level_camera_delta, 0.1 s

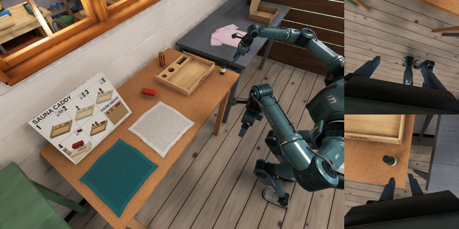R 388 769 1065, -29 95 8, 28 1 96, 36. L 300 701 473, 0 100 0, 54 0 84, 110. Base. Camera 883, -4 79 61, 100 5 0

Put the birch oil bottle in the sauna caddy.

R466494486501512500528 L500500500
